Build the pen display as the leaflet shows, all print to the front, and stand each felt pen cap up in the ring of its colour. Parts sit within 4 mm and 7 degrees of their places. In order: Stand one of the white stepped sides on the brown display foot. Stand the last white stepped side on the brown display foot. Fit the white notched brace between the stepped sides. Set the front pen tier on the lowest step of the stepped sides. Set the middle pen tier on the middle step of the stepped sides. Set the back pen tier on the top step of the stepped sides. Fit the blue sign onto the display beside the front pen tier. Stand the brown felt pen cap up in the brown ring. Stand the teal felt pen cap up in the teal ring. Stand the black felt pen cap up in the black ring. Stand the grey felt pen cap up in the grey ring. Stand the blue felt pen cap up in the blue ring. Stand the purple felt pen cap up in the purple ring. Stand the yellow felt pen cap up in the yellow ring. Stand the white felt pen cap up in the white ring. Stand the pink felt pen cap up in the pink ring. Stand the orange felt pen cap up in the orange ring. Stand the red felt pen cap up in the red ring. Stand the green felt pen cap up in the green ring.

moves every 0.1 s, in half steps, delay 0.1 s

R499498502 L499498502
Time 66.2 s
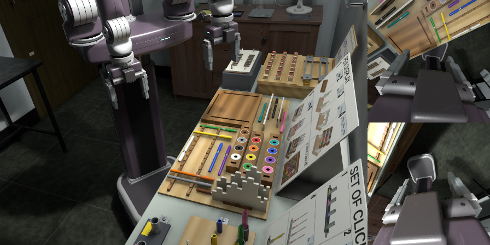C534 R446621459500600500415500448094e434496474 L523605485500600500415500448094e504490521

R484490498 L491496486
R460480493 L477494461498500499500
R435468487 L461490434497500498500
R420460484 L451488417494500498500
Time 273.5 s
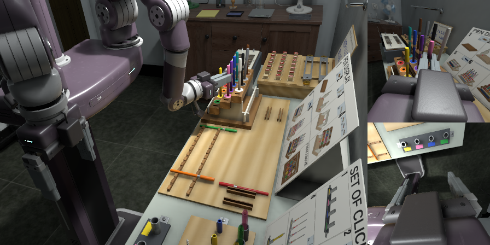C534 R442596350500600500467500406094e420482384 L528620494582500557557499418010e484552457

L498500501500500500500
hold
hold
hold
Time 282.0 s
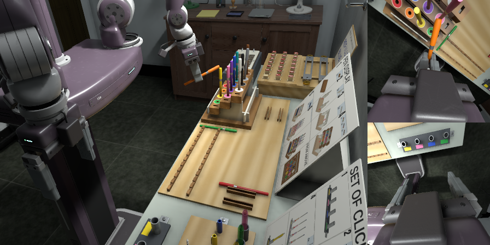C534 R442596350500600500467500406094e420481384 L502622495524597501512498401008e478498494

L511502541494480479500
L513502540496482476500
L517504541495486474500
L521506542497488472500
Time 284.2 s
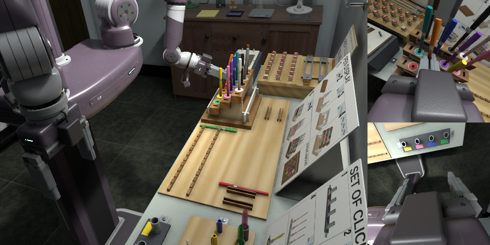C534 R442596350500600500467500406094e420481384 L531632518591540490494489401008e482540528

hold
hold
L499506498
L501512496
L501512498
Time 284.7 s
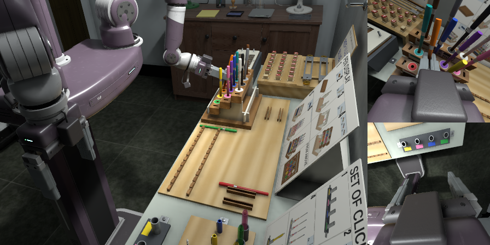C534 R442596350500600500467500406094e420481384 L531633518591539490494489401008e483541528

L499508498500502500500
L498504499502502493500
L496502499505500488500
L493502498506500482500
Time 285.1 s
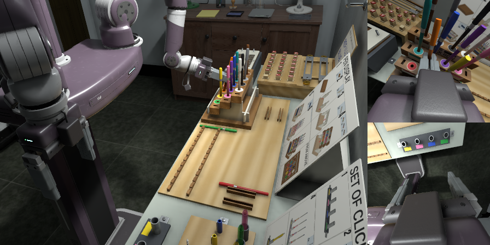C534 R442596350500600500467500406094e420481384 L531635517592537489492490401008e483544528

L491500498507502478500
L491502498508502481500
L493504498505500488500
L497502497502500493500
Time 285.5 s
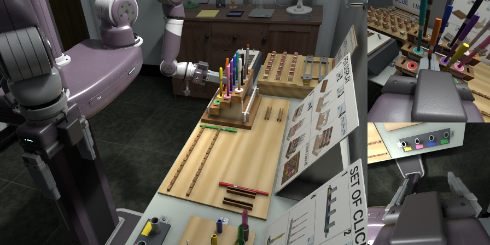C534 R442596350500600500467500406094e420481384 L530635517596525490491497400008e481553530

hold
hold
hold
L498508499501500496500
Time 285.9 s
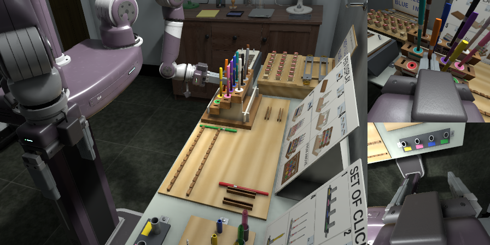C534 R442596350500600500467500406094e420481384 L529636517597523490491497400008e480555530

L496514499502500491500
L496514499502500491500
L498512499502500493500
hold
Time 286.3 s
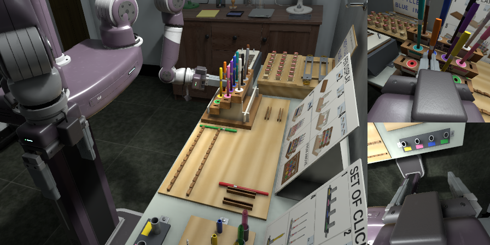C534 R442596350500600500467500406094e420481384 L529638517598518491491499400008e480560530

L499500498500500500511
L500498500
hold
hold
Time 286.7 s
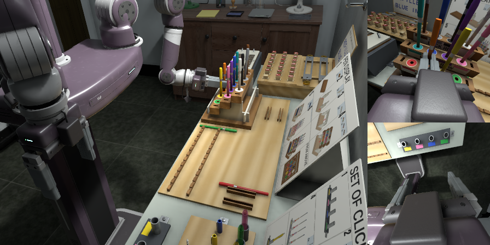C534 R442596350500600500467500406094e420481384 L529639517598518491491499400008e480561530

hold
hold
hold
hold
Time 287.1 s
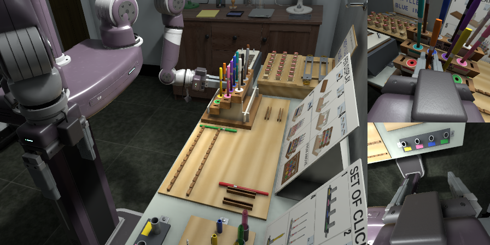C534 R442596350500600500467500406094e420481384 L529639517598518491490499400019e480561530

hold
hold
hold
hold
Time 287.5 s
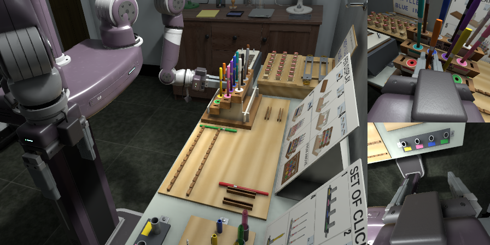C534 R442596350500600500467500406094e420481384 L529639517598518491491499400019e480561530

hold
hold
hold
hold
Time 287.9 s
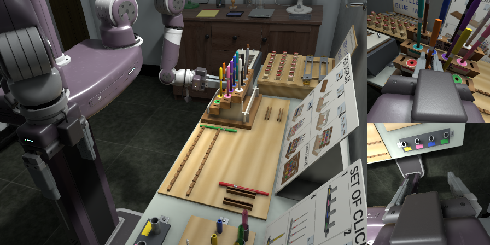C534 R442596350500600500467500406094e420481384 L529639517598518491491499400019e480561530

hold
hold
hold
hold
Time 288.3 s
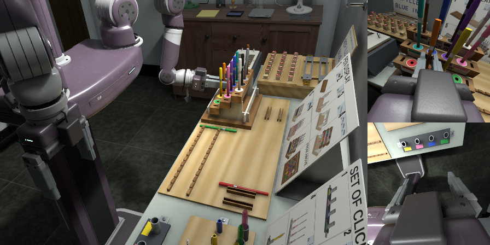C534 R442596350500600500467500406094e420481384 L529639517598518491491499400019e480561530

L480496501
L459492502502500499500
L450490505509498504500
L449492501518500512504
